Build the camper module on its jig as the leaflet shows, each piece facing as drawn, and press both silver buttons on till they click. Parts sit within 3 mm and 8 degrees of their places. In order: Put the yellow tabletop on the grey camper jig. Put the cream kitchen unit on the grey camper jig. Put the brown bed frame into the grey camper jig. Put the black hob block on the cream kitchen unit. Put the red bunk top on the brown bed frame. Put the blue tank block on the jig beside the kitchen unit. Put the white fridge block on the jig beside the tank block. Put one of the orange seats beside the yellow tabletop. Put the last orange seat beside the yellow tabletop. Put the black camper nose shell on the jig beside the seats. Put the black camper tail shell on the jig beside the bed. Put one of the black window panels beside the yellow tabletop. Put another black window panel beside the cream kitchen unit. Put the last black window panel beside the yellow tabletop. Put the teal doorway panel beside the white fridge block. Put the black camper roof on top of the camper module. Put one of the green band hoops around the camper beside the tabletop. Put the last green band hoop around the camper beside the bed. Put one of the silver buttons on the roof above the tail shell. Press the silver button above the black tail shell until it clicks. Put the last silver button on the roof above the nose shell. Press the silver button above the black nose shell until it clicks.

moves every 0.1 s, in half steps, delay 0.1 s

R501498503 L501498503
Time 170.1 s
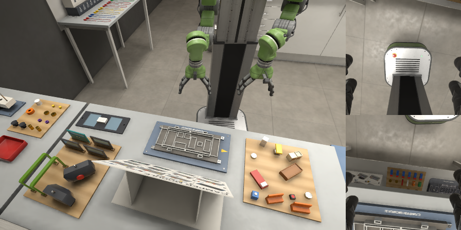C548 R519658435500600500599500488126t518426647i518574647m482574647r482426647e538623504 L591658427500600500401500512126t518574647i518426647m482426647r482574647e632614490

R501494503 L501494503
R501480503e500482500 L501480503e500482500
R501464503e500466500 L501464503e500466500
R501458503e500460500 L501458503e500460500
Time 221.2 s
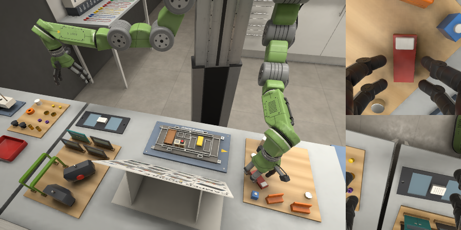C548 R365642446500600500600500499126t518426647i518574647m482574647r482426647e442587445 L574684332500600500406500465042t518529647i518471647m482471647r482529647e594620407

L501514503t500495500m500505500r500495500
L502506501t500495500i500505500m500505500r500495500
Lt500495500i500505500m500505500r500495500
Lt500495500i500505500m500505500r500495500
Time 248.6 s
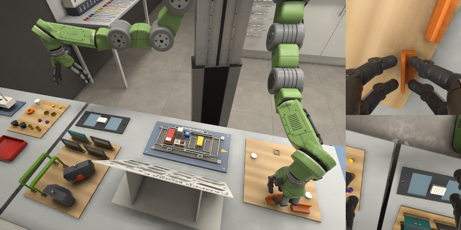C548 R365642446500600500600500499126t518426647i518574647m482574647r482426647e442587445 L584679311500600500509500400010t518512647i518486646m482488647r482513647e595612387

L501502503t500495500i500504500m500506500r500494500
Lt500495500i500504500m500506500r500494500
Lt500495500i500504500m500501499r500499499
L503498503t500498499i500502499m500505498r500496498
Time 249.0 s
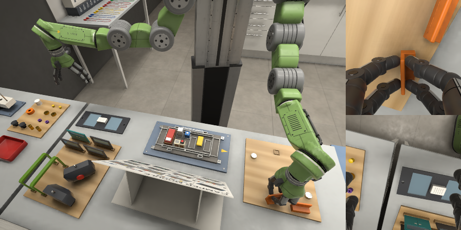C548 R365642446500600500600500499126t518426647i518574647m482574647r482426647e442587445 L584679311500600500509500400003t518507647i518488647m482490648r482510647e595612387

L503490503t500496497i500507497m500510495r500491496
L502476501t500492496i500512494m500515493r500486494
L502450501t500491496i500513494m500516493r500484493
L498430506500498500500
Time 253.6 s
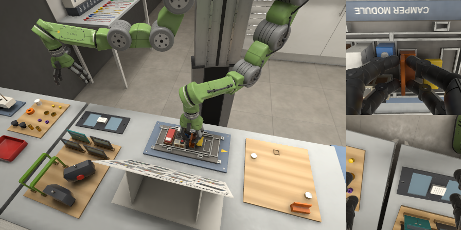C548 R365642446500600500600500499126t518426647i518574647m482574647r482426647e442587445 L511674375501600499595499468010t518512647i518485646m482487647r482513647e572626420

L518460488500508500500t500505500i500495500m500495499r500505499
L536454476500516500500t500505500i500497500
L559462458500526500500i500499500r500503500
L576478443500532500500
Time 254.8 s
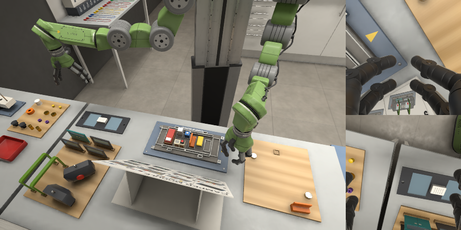C548 R365642446500600500600500499126t518426647i518574647m482574647r482426647e442587445 L556666339500600500551500414018t518517647i518483646m482483646r482517647e587622409

L586498436500538500500
L586498436498538499500
L586498436498538499500
L586498436498536499500
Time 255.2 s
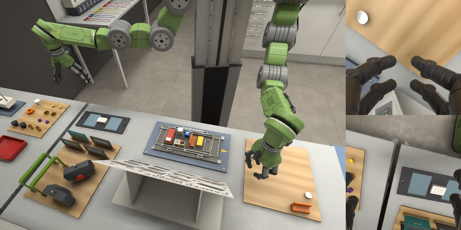C548 R365642446500600500600500499126t518426647i518574647m482574647r482426647e442587445 L575665325499600500525501403018t518517647i518483646m482483646r482517647e592618400

L585498438498536499500
L587500439498538499500
L586502436498538499500
L583508437498536499500
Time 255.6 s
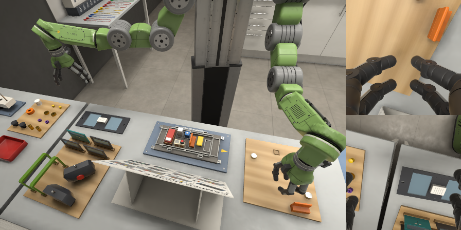C548 R365642446500600500600500499126t518426647i518574647m482574647r482426647e442587445 L593666311499600501497501400018t518517647i518483646m482483647r482517647e598612388

L573520446498530499500
L558532459498524499500
L533534477497514501500
L511528494496506500500
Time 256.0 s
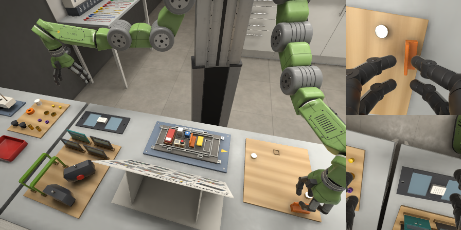C548 R365642445500600500600500499126t518426647i518574647m482574647r482426647e442587445 L603672303499600502482501402018t518517647i518483646m482483647r482517647e603606379

L501514503
L498504504
hold
hold
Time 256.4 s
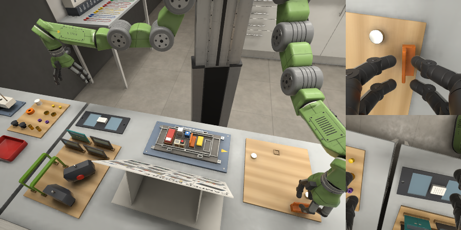C548 R365642446500600500600500499126t518426647i518574647m482574647r482426647e442587445 L603674303499600500482500402018t518517647i518483646m482483647r482517647e603606380

L502504501
L502510501
L499518502501498498500
L499522502t500497500i500502500m500503500r500497500
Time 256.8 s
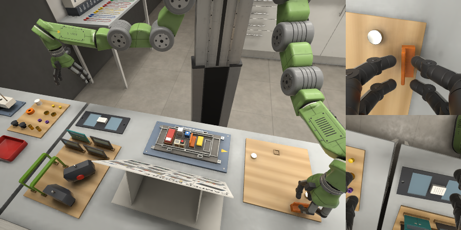C548 R365642446500600500600500499126t518426647i518574647m482574647r482426647e442587445 L603677303500600500482500402018t518517647i518483646m482483646r482517647e603606379

L501518503500500500500t500495500i500504500m500505500r500494500
L501510503t500495500
L503506503t500495500i500504500m500505500r500494500
L503502503t500495500i500504500m500505500r500494500
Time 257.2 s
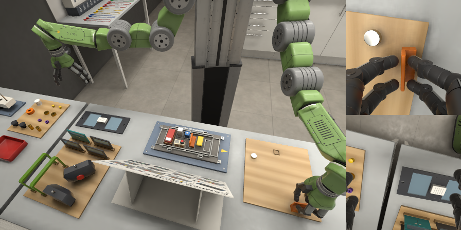C548 R365642446500600500600500499126t518426647i518574647m482574647r482426647e442587445 L603680303500600500482500402008t518511647i518487646m482488647r482512647e603606379

Lt500495500i500504500m500505500r500494499
Lt500495500i500504500m500502500r500497499
L501498503t500498499i500502499m500504498r500496498
L500490504t500496497i500508497m500509496r500491496
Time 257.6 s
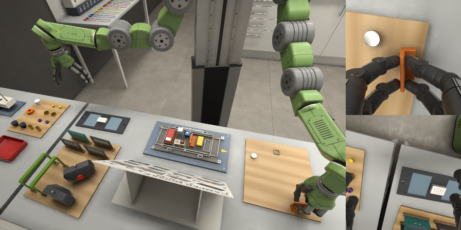C548 R365642446500600500600500499126t518426647i518574647m482574647r482426647e442587445 L603679303500600500482500402003t518508647i518489647m482490647r482509647e603607379

L495478507500504500500t500492496i500513494m500514494r500486494
L481472518500514500500t500491496i500513494m500514494r500485494
L466472535500524500500
L452480547500532500500
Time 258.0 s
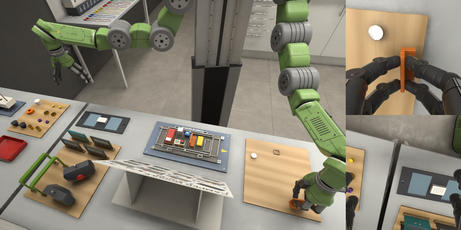C548 R365642445500600500600500499126t518426647i518574647m482574647r482426647e442587445 L598675306500600500473500404001t518507646i518490646m482491647r482508647e601610384

L445486553500538500500
L444490555502540501500
L445494553502540501500
L443496552502538501500
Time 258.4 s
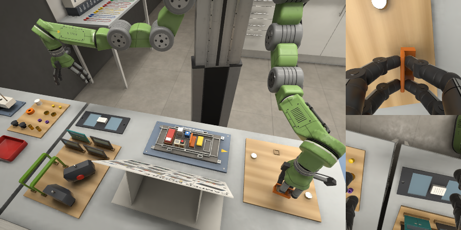C548 R365642446500600500600500499126t518426647i518574647m482574647r482426647e442587445 L586672318500600499446500416001t518507646i518490646m482491647r482508647e596616394

L443496552502538501500
L445494553502538501500
L445494553502538501500
L445494553500540500500
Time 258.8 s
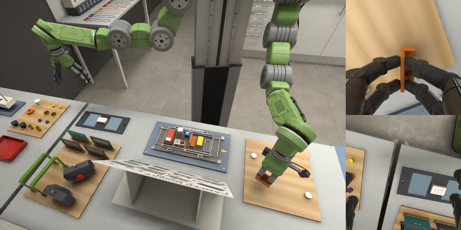C548 R365642446500600500600500499126t518426647i518574647m482574647r482426647e442587445 L572671330501600500422500437001t518507646i518490646m482491647r482508647e593619403

L443494554502540501500
L445494553502538501500
L446494551502538501500
L445494553501538503500
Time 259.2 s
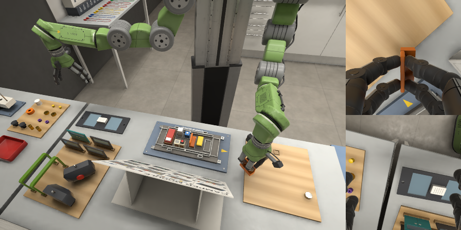C548 R365642446500600500600500499126t518426647i518574647m482574647r482426647e442587445 L560670341501600500407501463001t518507646i518490646m482491647r482508647e590620410

L445494553501538503500
L445494553500538500500
L445494553500538500500
L444494555502538501500
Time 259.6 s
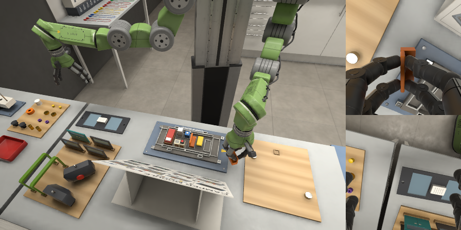C548 R365642446500600500600500499126t518426647i518574647m482574647r482426647e442587445 L549669351501600500401501487001t518507646i518490646m482491647r482508647e588621417

L443494552502538501500
L443496552502538501500
L446500551499538502500
L452508547499534502500
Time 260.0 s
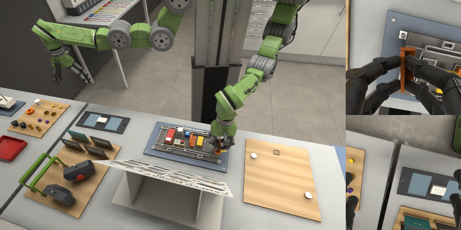C548 R365642446500600500600500499126t518426647i518574647m482574647r482426647e442587445 L535669364501600499402501519001t518507646i518490646m482491647r482508647e585620421

L459516541502528501500
L476520527502518501500
L491520511
L501514503
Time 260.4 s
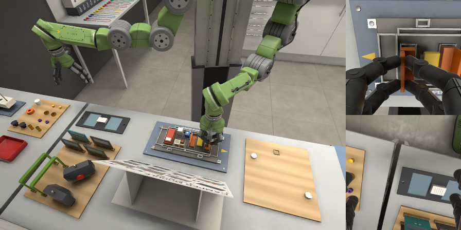C548 R365642446500600500600500499126t518426647i518574647m482574647r482426647e442587445 L530673368501600500405501530001t518507646i518490646m482491647r482508647e583621422

hold
L504498502499500502500
hold
hold
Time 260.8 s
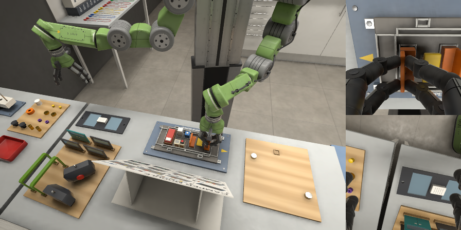C548 R365642446500600500600500499126t518426647i518574647m482574647r482426647e442587445 L530673368500600500405500530001t518507646i518490646m482491647r482508647e584622423

L502502501
L502504501
L502506501
L501508503
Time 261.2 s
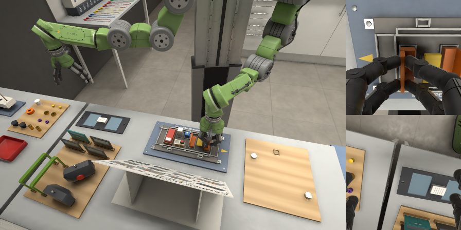C548 R365642446500600500600500499126t518426647i518574647m482574647r482426647e442587445 L530674368500600500405500530001t518507646i518490646m482491647r482508647e584622423

L501508503
L502504501
L502502501
hold
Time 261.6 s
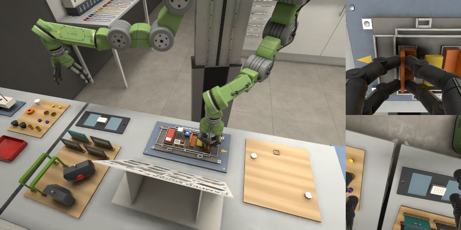C548 R365642446500600500600500499126t518426647i518574647m482574647r482426647e442587445 L530676368500600500405500530001t518507646i518490646m482491647r482508647e584623423

hold
Lt500494497i500509496m500510495r500490495
L504500502t500498499i500503499m500504499r500496499
Lt500501500i500499500m500499500r500501500
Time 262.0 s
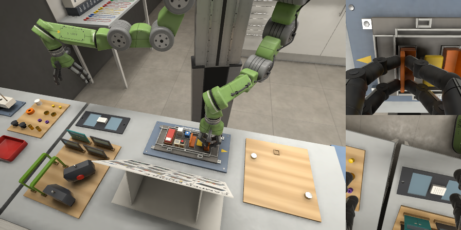C548 R365642446500600500600500499126t518426647i518574647m482574647r482426647e442587445 L530676368500600500405500530002t518508646i518489646m482490647r482508647e584623423

Lt500501500i500499500m500499500r500501500
Lt500502500i500498500m500498500r500502500
Lt500502500i500498500m500498500r500502500
L501492503t500504500i500497500m500496500r500504500
L501480503i500498500m500498500
L502466501i500499500r500503500
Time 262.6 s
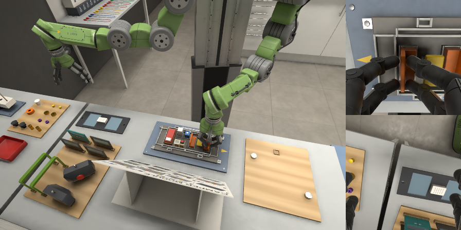C548 R365642446500600500600500499126t518426647i518574647m482574647r482426647e442587445 L530675368500600500405500530010t518512647i518486646m482486647r482512647e584622423

L502460501t500501500r500502499
L502466501
L502476501
hold
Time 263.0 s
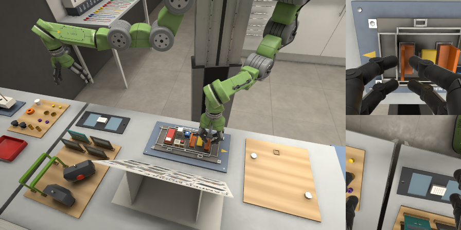C548 R365642446500600500600500499126t518426647i518574647m482574647r482426647e442587445 L530668368500600500405500530012t518513647i518486646m482486647r482514646e583620422

hold
hold
L501498503
hold
B498496502
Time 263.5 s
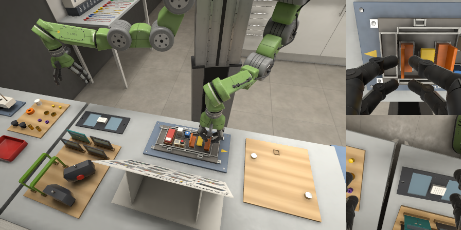C548 R365642446500600500600500499126t518426647i518574647m482574647r482426647e442587445 L530667368500600500405500530012t518514647i518486646m482486647r482514646e583620422

B495489505
B492481509
L496498505500500500500 B490474512
B487466515
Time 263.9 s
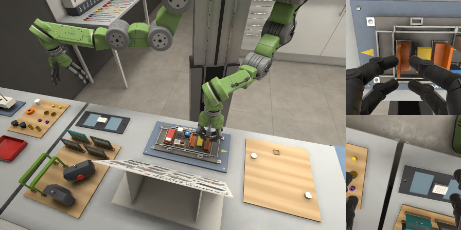C548 R361641444499600500600501500126t518426647i518574647m482574647r482426647e435587445 L527667370500600500404500528012t518514647i518486646m482486647r482514646e577620426

B484460518
B482456520
B481452522
B480449524
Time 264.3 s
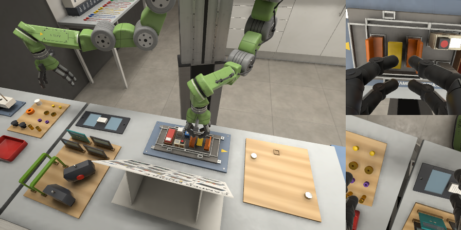C548 R341642440500600500600500507126t518426647i518574647m482574647r482426647e418587446 L511667377500600500402500522012t518514647i518486646m482486647r482514646e560620435

B479447525
L502500501 B479446525
B479447524
B480449523
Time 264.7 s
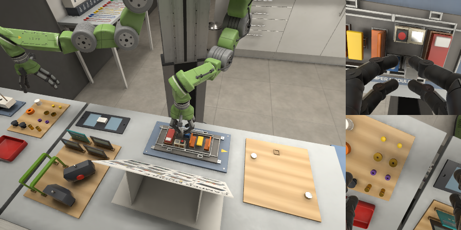C548 R322642434500600500599500514126t518426647i518574647m482574647r482426647e396587445 L497667382500600500401500515012t518514647i518486646m482486647r482514646e539620445

B481452522
B483456521
B484461518
B486467515
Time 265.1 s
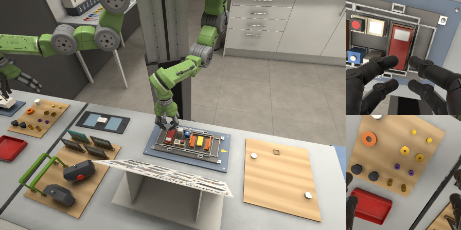C548 R304642427500600500598500520126t518426647i518574647m482574647r482426647e379587443 L482667387500600500400500509012t518514647i518486646m482486647r482515646e521620452

B489474512
B493481509
B496489506
hold
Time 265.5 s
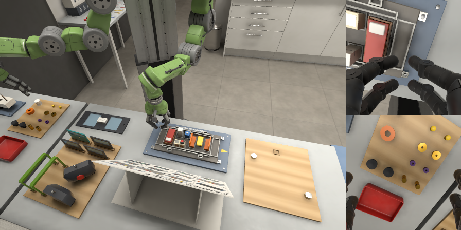C548 R294642423500600500597500523126t518426647i518574647m482574647r482426647e371587441 L474667389500600500400500505012t518514647i518486646m482486647r482515646e513620454

hold
hold
hold
hold
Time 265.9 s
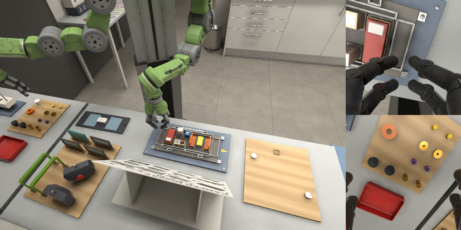C548 R296641423499600500597501523126t518426647i518574647m482574647r482426647e371587441 L475667389499600500400499505012t518514647i518486646m482486647r482515646e513620454

hold
hold
hold
hold
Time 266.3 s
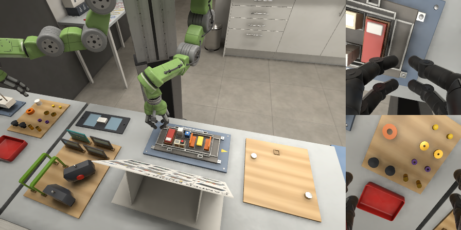C548 R295642423500600500597500523126t518426647i518574647m482574647r482426647e370587441 L474667389500600500400500505012t518514647i518486646m482486647r482515646e512620454

R512498492500498500500t500501500i500499500m500499500r500501500 L515498500500496500500t500502500i500499500m500499500
R521502481500494500500t500507500i500494500m500494500r500506500 L529496499500492500500t500507500i500494500m500493500r500506500
R536506461500490500500t500512500i500488500m500488500r500512500 L552492496500486500500t500512500i500488500m500488500r500512500
R550510443500486500500t500511500i500489500m500489500r500511500 L574490490500480500500t500516500i500484500m500484500r500516500
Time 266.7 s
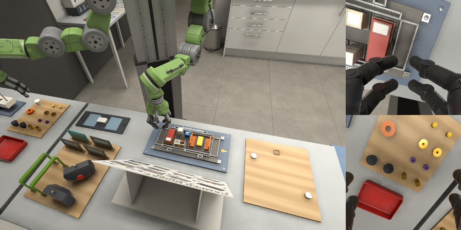C548 R299643418500600500596500527117t518434647i518567647m482567647r482433647e374589439 L480666388500600500400500499024t518520647i518480646m482480647r482520646e515620455

R560510430500482500500t500508499i500490499m500490499r500510499 L592488489500476500500t500517500i500482500m500482500r500518500
R568512422500478500500t500506500i500489500m500489500r500511500 L602486489500472500500t500517500i500482500m500482500r500518500
R569512418500478500500t500505500i500489500m500489500r500511500 L606486490500470500500
R568514420498480499500t500506500i500488500m500488500r500512500 L605486492501470498500
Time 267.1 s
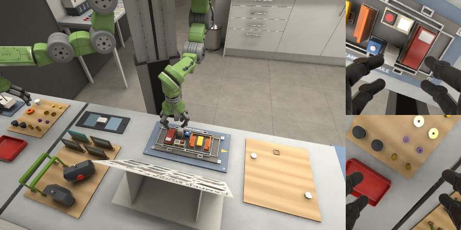C548 R313645401499600500591501542094t518443647i518553647m482553647r482447647e383593433 L501663385499600500402499479065t518541647i518460647m482460647r482540647e521619458

R569514418498478499500t500507500i500489500m500489500r500511500 L606486497501472498500
R568514420499478497500t500508500i500488500m500488500r500512500 L607486499499472497500
R568512420499480497500t500508500i500488500m500488500r500512500 L606486501499470497500
R566512420500480500500t500509500i500495500m500495500r500505500 L604488505501470498500
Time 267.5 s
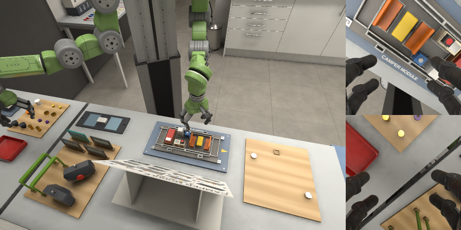C548 R325648385500600500584500554073t518451647i518541647m482541647r482459647e390596427 L521661384499600500408499461069t518543647i518458646m482458647r482542646e526618459

R569514418500478500500t500509500i500495500m500495500r500505500 L607488508501472498500
R569514418498478499500t500509500 L607488513501472498500
R569512418498478499500t500503500i500493499m500493499r500507499 L606486516501472498500
R568512420498480499500t500511498i500481496m500481496r500519496 L605486523501474498500
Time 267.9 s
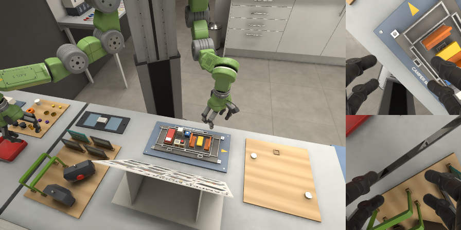C548 R340652367500600500574500567056t518463647i518534647m482534647r482466647e395598419 L544658386499600500419499442069t518543647i518458646m482458647r482542646e531616459

R568512420498480499500t500501500i500499500m500499500r500501500 L603486528499474497500
R568512420498478499500t500501500i500506501m500506501r500494501 L600488536501474498500
R566512420497478501500e520492457 L598488541501476498500
R568512420497480501500e519488454 L597490547501476498500
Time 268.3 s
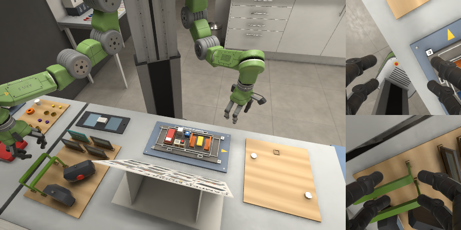C548 R356655346500600500561500579050t518466646i518532647m482532647r482468647e400597410 L569655393499600500433499426069t518543647i518458646m482458647r482542646e536614459

R568512420498480499500 L591490556501476498500
R568512420498478499500 L587488561501478498500
R568512420497478501500 L584488568501478498500
R566516421497480501500 L580488573501476498500
